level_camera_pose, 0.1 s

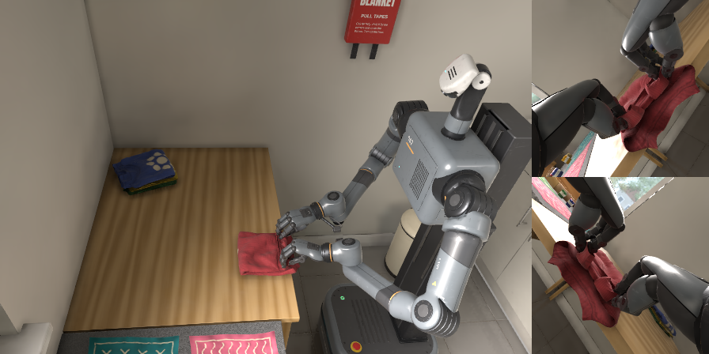R 146 1119 1000, -59 80 -6, -70 -55 -45, 0, tips 17 35 124, 24 51 125, 6 52 126, -13 47 121. L 153 1115 882, -59 81 -7, 79 55 -28, 0, tips 15 -37 123, 24 -51 125, 6 -51 126, -13 -48 121. Base. Camera 1156, 5 65 76, 100 -8 0
R536780500441580494430445455000t500500500i500500500m500500500r500500500 L538779471441581493579555472000t500500500i500500500m500500500r500500500 B500500500

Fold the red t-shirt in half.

R536780500441580493430445454000t505535483i498477489m500488493r499501500 L539779471441580493579556473000t506467484i498522489m500512493
